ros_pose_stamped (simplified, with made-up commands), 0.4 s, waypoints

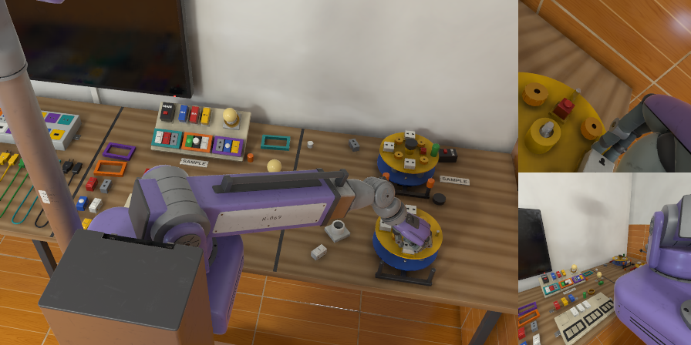R 336 -521 102, 2 -2 -100, -4 -100 2, 25, tips 15 25 122, 23 65 123, 6 65 123, -8 29 64, -17 31 57. Base. Camera -623 -305 1312, 68 13 -72, 19 -98 0
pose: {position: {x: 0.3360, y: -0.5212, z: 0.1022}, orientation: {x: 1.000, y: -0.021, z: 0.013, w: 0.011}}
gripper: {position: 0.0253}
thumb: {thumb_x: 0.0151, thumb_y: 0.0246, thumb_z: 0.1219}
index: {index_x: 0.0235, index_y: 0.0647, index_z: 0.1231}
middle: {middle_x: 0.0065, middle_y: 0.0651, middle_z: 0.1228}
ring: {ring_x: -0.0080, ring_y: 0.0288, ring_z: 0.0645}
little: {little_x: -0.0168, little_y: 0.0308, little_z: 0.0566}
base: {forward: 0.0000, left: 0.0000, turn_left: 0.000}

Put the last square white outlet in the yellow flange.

pose: {position: {x: 0.3359, y: -0.5215, z: 0.1023}, orientation: {x: 1.000, y: -0.021, z: 0.013, w: 0.011}}
gripper: {position: 0.0247}
thumb: {thumb_x: 0.0146, thumb_y: 0.0240, thumb_z: 0.1220}
index: {index_x: 0.0235, index_y: 0.0648, index_z: 0.1231}
middle: {middle_x: 0.0065, middle_y: 0.0661, middle_z: 0.1228}
ring: {ring_x: -0.0085, ring_y: 0.0288, ring_z: 0.0640}
base: {forward: 0.0000, left: 0.0001, turn_left: 0.000}
